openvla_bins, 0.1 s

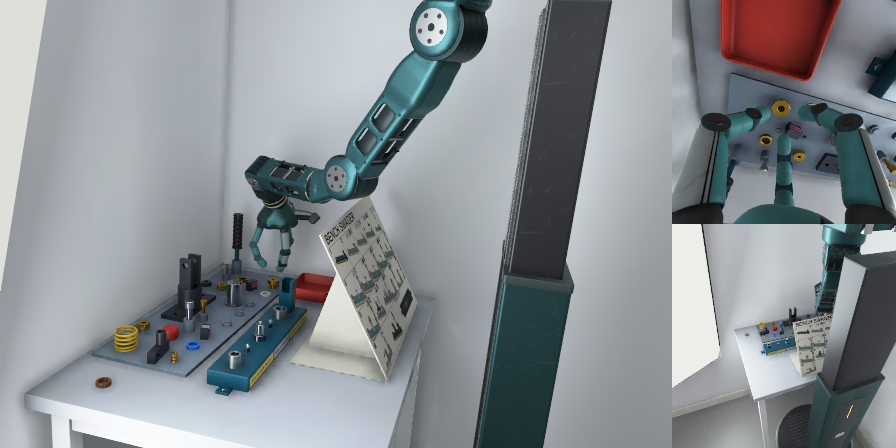R -152 95 1522, -8 97 24, -49 17 -85, 39, tips 0 -28 152, 24 14 153, -24 14 152. Base. Camera 563, 8 -97 -25

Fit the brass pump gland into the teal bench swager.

128 129 129 128 128 128 67 128 128 128 128 128 128 128 128 128 128 128 128
